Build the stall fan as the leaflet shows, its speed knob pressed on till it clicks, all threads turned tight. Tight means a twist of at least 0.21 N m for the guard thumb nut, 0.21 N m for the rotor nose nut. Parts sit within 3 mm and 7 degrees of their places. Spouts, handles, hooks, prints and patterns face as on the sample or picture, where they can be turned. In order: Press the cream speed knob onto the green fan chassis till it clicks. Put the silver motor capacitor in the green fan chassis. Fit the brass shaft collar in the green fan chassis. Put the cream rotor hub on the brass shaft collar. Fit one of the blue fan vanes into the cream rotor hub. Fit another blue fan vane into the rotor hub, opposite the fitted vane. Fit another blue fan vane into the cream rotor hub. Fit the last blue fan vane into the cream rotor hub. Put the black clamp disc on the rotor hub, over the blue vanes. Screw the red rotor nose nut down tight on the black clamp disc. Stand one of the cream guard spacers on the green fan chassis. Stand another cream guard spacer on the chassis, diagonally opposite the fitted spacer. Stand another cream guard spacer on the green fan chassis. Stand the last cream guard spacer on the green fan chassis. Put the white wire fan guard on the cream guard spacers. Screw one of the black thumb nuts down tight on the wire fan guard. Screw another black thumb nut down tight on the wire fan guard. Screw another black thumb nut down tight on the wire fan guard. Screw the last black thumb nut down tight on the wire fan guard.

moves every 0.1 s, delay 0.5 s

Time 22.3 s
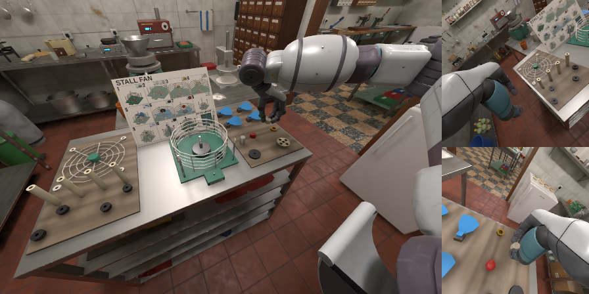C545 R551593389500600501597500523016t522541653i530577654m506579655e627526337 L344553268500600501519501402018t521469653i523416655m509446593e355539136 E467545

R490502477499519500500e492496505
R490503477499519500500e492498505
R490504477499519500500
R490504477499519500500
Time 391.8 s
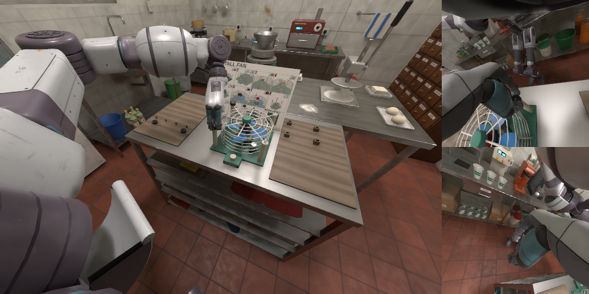C545 R658554234501600500423500436035t521530653i530586655m506586655e630488156 L493588373499600500499500600015t527460652i532423655m505427653e394527361 E545545

L499500500500509500500
hold
Lt489467486
hold
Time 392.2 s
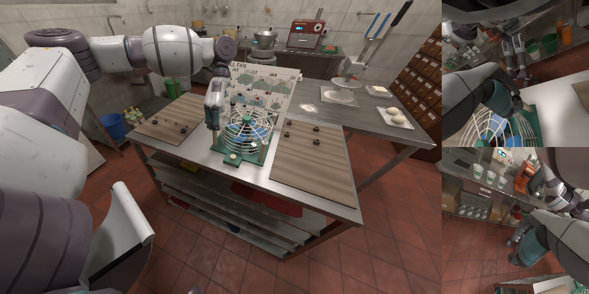C545 R658554234501600500423500436035t521530653i530586655m506586655e630488156 L493588373499600500517500599015t527460652i532422655m505427653e398527363 E545545

Lt496476491i498520492m501506497
Lt496491497i499507498m501502499
Lt500501500i500499500m500499500
hold
Lt499501500m500499500
Li500500499m500498500
Lt498502500i500498500m500496500
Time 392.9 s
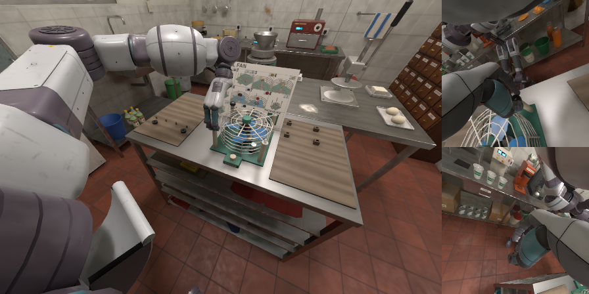C545 R658554234501600500423500436035t521530653i530586655m506586655e630488157 L493588374499600500525500597015t527460653i532422655m505427653e400526364 E545545

Lt496506500i500494500m501490500
Lt494509500i499493500m501488501
L499500500t495506500i498497500m501490501
Lt497502500m501497501
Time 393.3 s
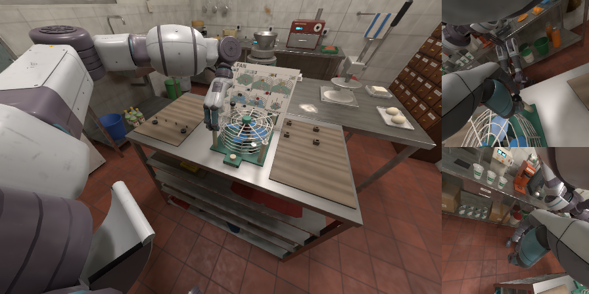C545 R658554234501600500423500436035t521530653i530586655m506586655e630488157 L493588373499600500526500596019t528462653i532420655m505426653e400525364 E545545

Lm500501500
Lm500502500
hold
hold
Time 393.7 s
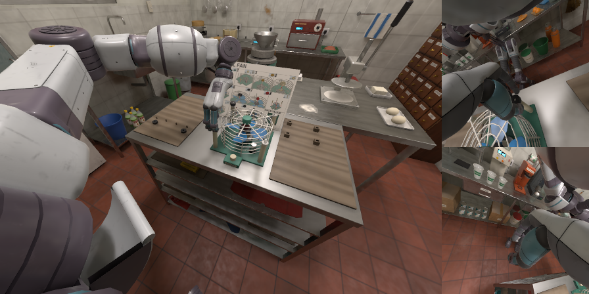C545 R658554234501600500423500436035t521530653i530586655m506586655e630488156 L493588373499600500527500596032t524468653i532415655m505417654e400526364 E545545

L500491500
L498483500500499500500t500502500i500498500m500498500
L489486502500494500500
L478496506500490500500
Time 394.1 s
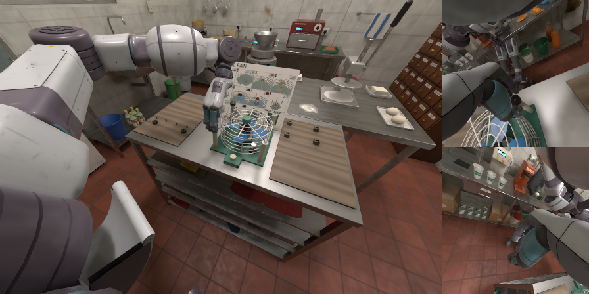C545 R658554234501600500423500436035t521530653i530586655m506586655e630488157 L493588373499600500527500596035t522470653i530414655m506414654e400526364 E545545

L466508512500487500500
L458518518500485500500
L457522523500484500500
L459521526500484500500
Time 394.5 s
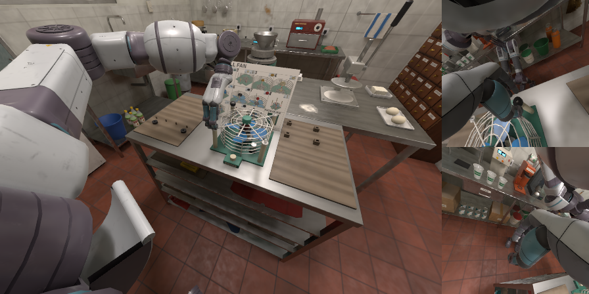C545 R658554234501600500423500436035t521530653i530586655m506586655e630488156 L492584374499600500525500597037t522471653i530413655m506413654e400525364 E545545

L463520531501484500500
L467520534501484500500
L472518535501486500500
L476516533500488500500
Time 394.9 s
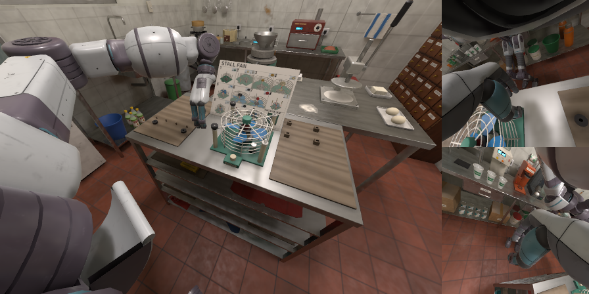C545 R658554234501600500423500436035t521530653i530586655m506586655e630488156 L477588380499600500505500600039t521472653i530412655m506413654e387530358 E545545

L483513525500490501500
L490511517501493501500
L496509509502496500500
L499507503501497500500
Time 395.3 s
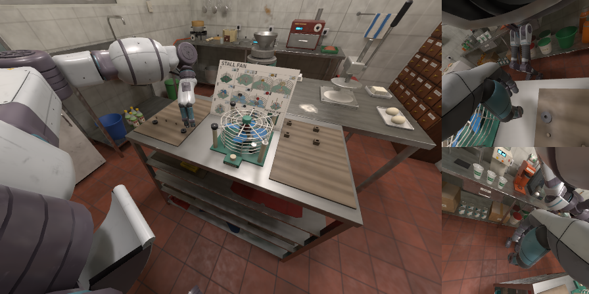C545 R658554234501600500423500436035t521530653i530586655m506586655e630488157 L462596393499600500482500598039t521472653i530412655m506412654e377535351 E545545

L500505501
L500504500
hold
hold
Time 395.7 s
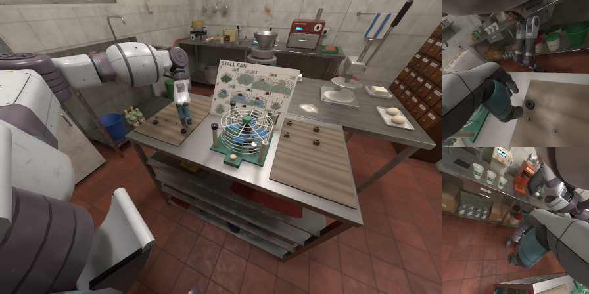C545 R658554234501600500423500436035t521530653i530586655m506586655e630488156 L455602403499600500469500595039t521472653i530412655m506412654e376537350 E545545

hold
hold
hold
hold
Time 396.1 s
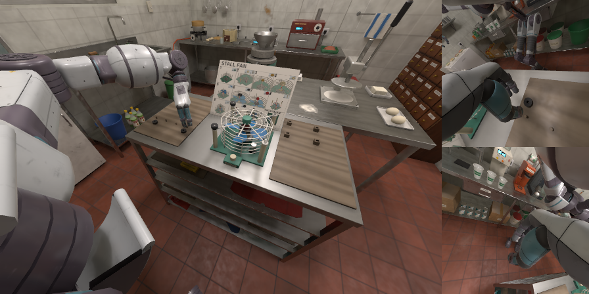C545 R658554234501600500423500436035t521530653i530586655m506586655e630488156 L455604403499600500467499594039t521472653i530412655m506412654e376537350 E545545

hold
L495506498500499500500
L491513497
L488519496
L490521496
L494518498
L498514499
L500510500
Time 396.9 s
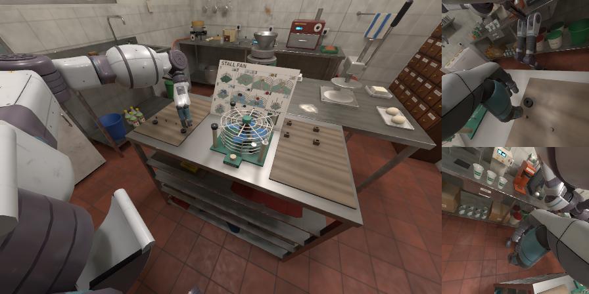C545 R658554234501600500423500436035t521530653i530586655m506586655e630488156 L454605403499600500467499594039t521472653i530412655m506412654e375537350 E545545

L500507500t500499500i500502500m500502500
L500504500i500501500m500501500
L500502500t500496500i500503500m500501500
L500501500t500500501i500502500m500501500
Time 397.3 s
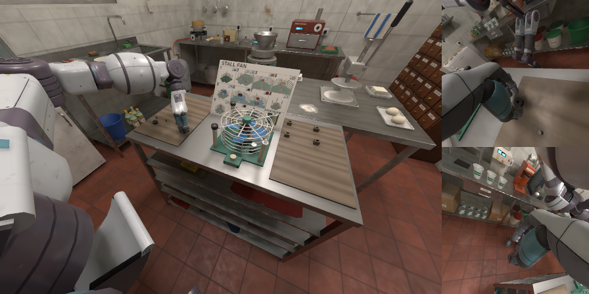C545 R658554234501600500423500436035t521530653i530586655m506586655e630488156 L451613401499600500466499594039t521472653i530412655m506412654e373539348 E545545

Lt500497500i500504500m500504500
Lt500496500i500506500m500505500
Lt500495500m500505500
Lt500496500i500506500m500505500
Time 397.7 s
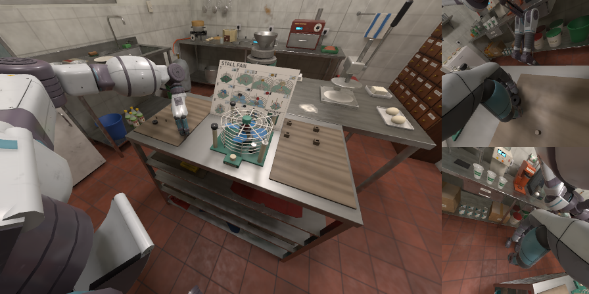C545 R658554234501600500423500436035t521530653i530586655m506586655e630488156 L450616401499600500466499594037t522471653i530414655m506414654e373539348 E545545

Lt500496500i500506500m500505500
Lt500496500i500506500m500505500
Lt500501500i500501499m500505500
Lt500495498i500505498m500501499
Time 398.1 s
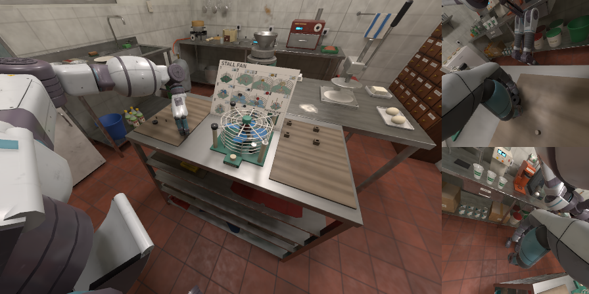C545 R658554234501600500423500436035t521530653i530586655m506586655e630488157 L450616401499600500466499594030t522468653i530418655m506417654e373539348 E545545

L500501500t501488497i500507498m500501499
Lt501486497i500508498m500502499
Lm500503499
Li499509497m500504498
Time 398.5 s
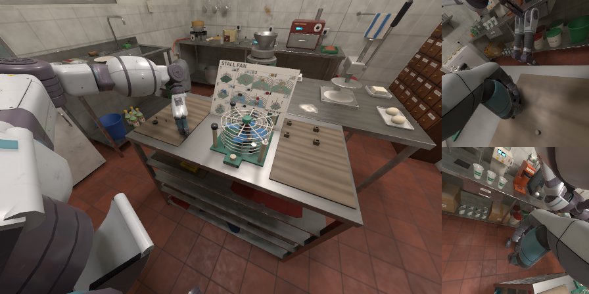C545 R658554234501600500423500436035t521530653i530586655m506586655e630488157 L450616401499600500466499594022t522465654i530423656m506422655e373539348 E545545

Lt501488497
hold
hold
L500490500500498500500
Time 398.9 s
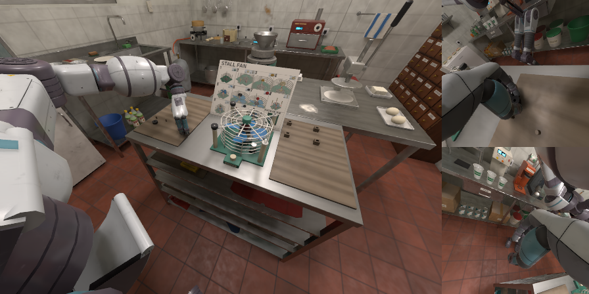C545 R658554234501600500423500436035t521530653i530586655m506586655e630488156 L450616401499600500466499594020t522464653i530424655m506423655e373539348 E545545

L501478500500495500500
L503464500500490500500
L507457499500485500500
L516455500500482500500
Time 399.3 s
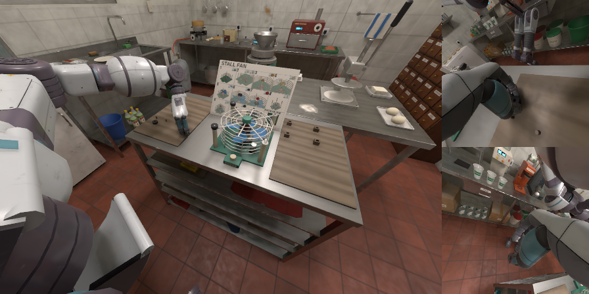C545 R658554234501600500423500436035t521530653i530586655m506586655e630488157 L450616401499600500466499594020t522464653i530424655m505423654e373539348 E545545

L525460500500481500500t501486496
L535468500499481500500
L543476499499481499500
L550484499500481499500
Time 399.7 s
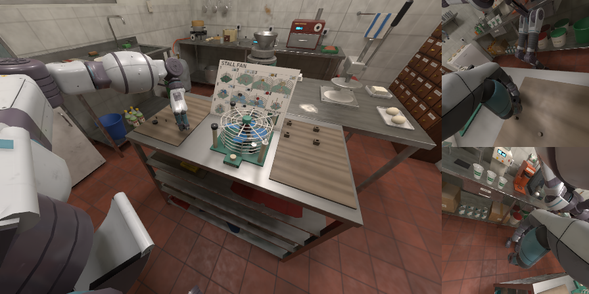C545 R658554234501600500423500436035t521530653i530586655m506586655e630488156 L451608401499600500459499591020t522464653i530424655m505423654e371538346 E545545

L553489499500481499500
L555492499500482499500
Re500500500 L555493499501483499500e518491513
L556494498501483499500
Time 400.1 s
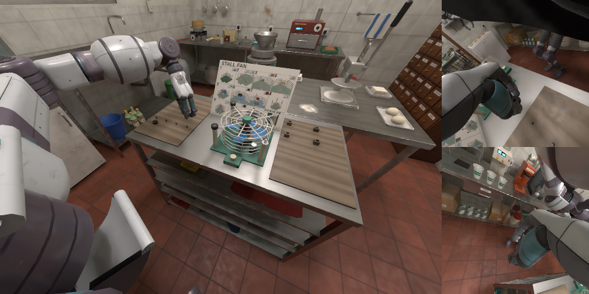C545 R658554234501600500423500436035t521530653i530586655m506586655e630488157 L461591401498600501436498577019t521463653i530424655m505423654e370537346 E545545

L557493499501482499500
L557494498500482499500
L555494499501482499500
L555494499501483499500
